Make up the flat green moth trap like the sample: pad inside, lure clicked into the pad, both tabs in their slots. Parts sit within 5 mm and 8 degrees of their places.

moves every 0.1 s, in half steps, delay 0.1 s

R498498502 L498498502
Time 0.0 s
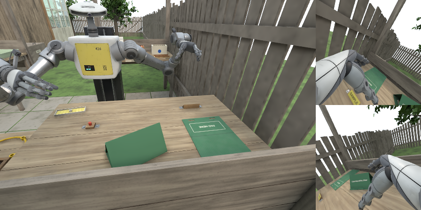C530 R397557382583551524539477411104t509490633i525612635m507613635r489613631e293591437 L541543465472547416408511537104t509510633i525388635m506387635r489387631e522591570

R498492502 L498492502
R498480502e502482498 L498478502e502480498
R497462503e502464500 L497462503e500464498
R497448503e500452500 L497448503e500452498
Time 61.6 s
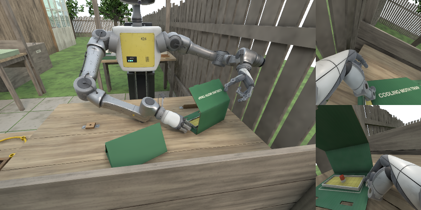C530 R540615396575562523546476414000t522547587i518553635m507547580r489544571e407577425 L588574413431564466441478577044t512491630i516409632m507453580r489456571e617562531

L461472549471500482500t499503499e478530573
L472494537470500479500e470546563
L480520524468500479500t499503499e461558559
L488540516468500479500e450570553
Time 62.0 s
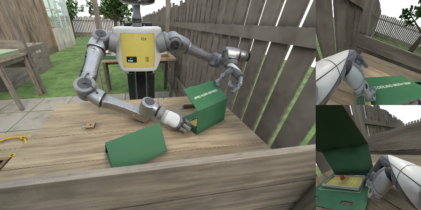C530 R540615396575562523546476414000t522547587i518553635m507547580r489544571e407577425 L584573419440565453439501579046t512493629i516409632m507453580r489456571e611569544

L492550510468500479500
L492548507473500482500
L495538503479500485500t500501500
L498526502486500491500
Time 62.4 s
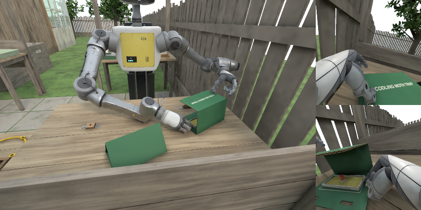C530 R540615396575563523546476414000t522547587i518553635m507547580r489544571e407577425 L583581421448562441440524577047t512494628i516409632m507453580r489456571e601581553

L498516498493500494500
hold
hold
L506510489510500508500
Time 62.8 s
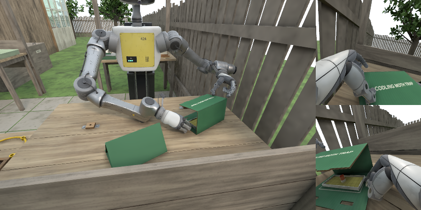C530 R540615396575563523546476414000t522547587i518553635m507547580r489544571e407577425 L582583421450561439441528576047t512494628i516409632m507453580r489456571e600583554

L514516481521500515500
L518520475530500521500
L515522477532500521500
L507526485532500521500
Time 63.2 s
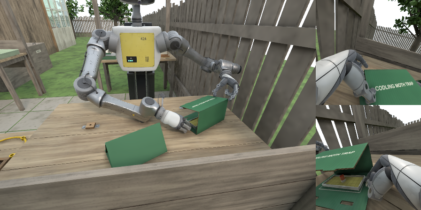C530 R540615396575563523546476414000t522547587i518553635m507547580r489544571e407577425 L585586418441564450439505579048t512495628i516409632m507453580r489456571e606578547

L500532492532500521500
L495538497531500519500
L492540498523500515500
L492538500503500503500
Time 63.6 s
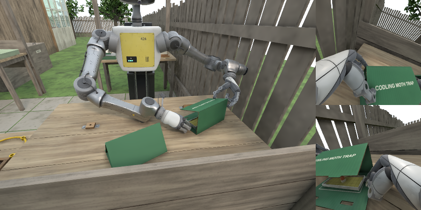C530 R540615396575563523546476414000t522547587i518553635m507547580r489544571e407577425 L584593418432564464440480578048t512495628i516409632m507453580r489456571e610574541

L493534503484500488500
L492532509479500483500
L491532514483500486500
L489530514486500491500
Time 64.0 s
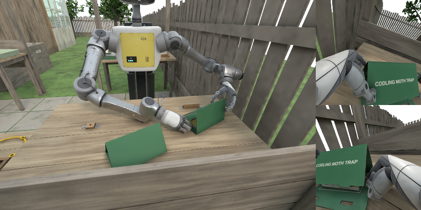C530 R540615396575563523546476414000t522547587i518553635m507547580r489544571e407577425 L583599419437565458439493579048t512495628i516409632m507453580r489456571e605580546

L488530516488500491500
L489528514486500491500
L489522514486500489500i500501499
L489512512484500488500e467528530
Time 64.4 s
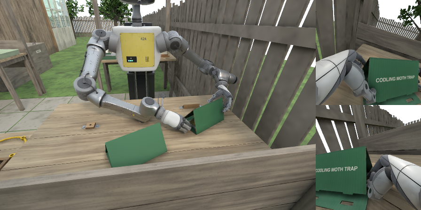C530 R540615396575563523546476414000t522547587i518553635m507547580r489544571e407577425 L580605423441565451439505579050t512496628i516407632m507453580r489456571e599585552

L492502510482500488500i500503499
L492496510482500488500i500504500
L492494510482500488500i500505500
L492496509482500488500
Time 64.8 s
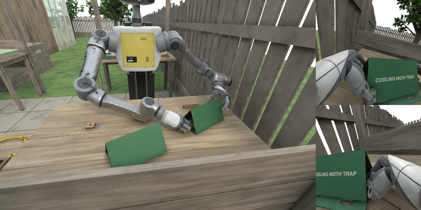C530 R540615396575562523546476414000t522547587i518553635m507547580r489544571e407577425 L579604424446563444440518578050t512496629i516406631m507453580r489456571e594588558

L492496509484500488500i500506500
L492500509486500491500i501507500e489498520
L494502507489500494500e499490516
L497504503i501508500e502490509
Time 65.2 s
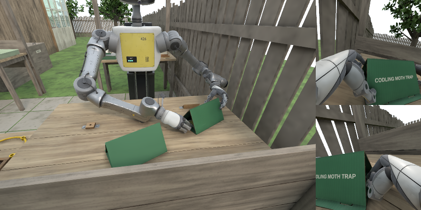C530 R540615396575563523546476414000t522547587i518553635m507547580r489544571e407577425 L578604426450561438442529576050t511496629i516406632m507453580r489456571e592588562

Li501509500e501496504
L498502500498500500500i501510500
Li501511500
Li501512500
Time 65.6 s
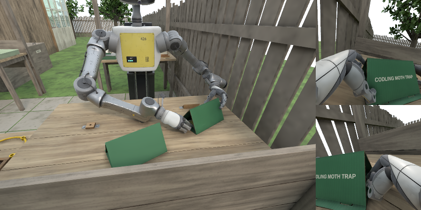C530 R540615396575562523546476414000t522547587i518553635m507547580r489544571e407577425 L578604426450560437442530575050t511496628i516406632m507453580r489456571e592587562

hold
L500492500t499502503i501509504
R500526498 L501478504t499506503i502505505
R500516498 L511468515t499507503i502500505
R498506498e504484491 L521464527t499504502i501494502
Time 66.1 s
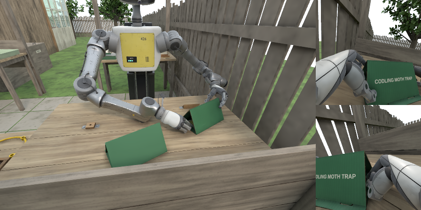C530 R540615396575563523546477414000t522547587i518553635m507547580r489544571e407576425 L579600427450560437442531575054t510501632i517408637m507453580r489456571e593585563

R497492497e501474486 L530458539t500501502i500490500
R493478496e494468482 L533452546i499491498
R478462495i498504500e482460480 L533450548t500500501i499494498
R465452492i501494498e470454479 L529452545
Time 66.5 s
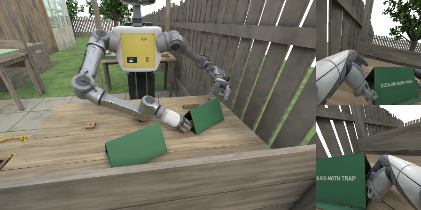C530 R538611395574564523546478414000t522547587i517561637m507547580r489544571e405571421 L586592436450560438442530576061t510502633i517398636m507453580r489456571e595574572

R455442490i501492498e460444479 L521464533
R457434491i501494498e460436477 L514478521i500499500
R459432489e464430478 L506490511
R465436490 L501496504
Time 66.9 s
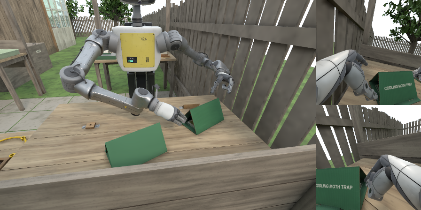C530 R530599392574564522545478414000t522547587i519550634m507547580r489544571e396558417 L590586441450560437442530576062t510503634i516396635m507453580r489456571e593573577

R473448492
R482466496i500502501
R490482500
hold
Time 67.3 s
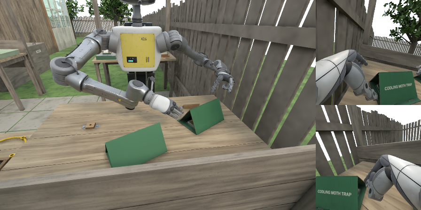C530 R526591391574564522545478414000t522547587i519550634m507547580r489544571e392550415 L590586441450560437442531575062t510503634i516395636m507453580r489456571e593573577

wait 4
R500500502
hold
hold
hold
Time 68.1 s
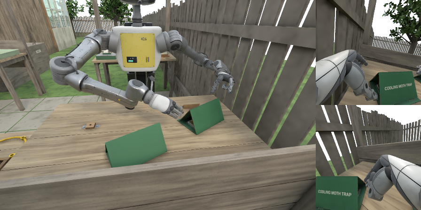C530 R526591391574564522546478414000t522547587i519551634m507547580r489544571e392550415 L590586440450560437442531575062t510503634i516395636m507453580r489456571e593573577

Rt500501502i499504501m500500501
Rt498499519i499519504m499501512r500498505
Rt493481541i501537505m499510533r499501526
Rt489457544i505553501m499540549r498529554
Rt489446527i505545497m501556542r499560554
Rt493461508i504527496m501548521r501561533
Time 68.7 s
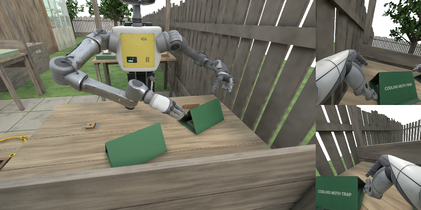C530 R526591391574564522546478414043t514521632i521593639m506568624r488554614e392550415 L590586440450560437442531575062t510503634i516395636m507453580r489456571e593573577

Rt497481499i503513497m501528504r501544507
Rt499493499m500515500r501520498
hold
hold
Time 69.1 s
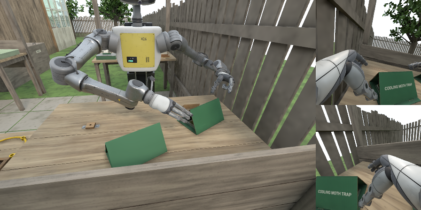C530 R526591391574564522546478414104t509491633i525612635m506610635r489611632e392550415 L590586440450560437442531575062t510503634i516395636m507453580r489456571e593573577

Rt500499500
hold
hold
hold
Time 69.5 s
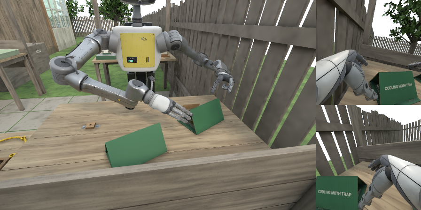C530 R526591391574564522546478414104t509490633i525613635m506612636r489613631e392550415 L590586440450560437442531575062t510503634i516395636m507453580r489456571e593573577

hold
hold
hold
hold
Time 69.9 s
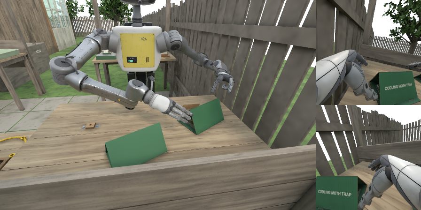C530 R526591391574564522546478414104t509490633i525613635m506612636r489613631e392550415 L590586440450560437442531575062t510503634i516395636m507453580r489456571e593573577

done
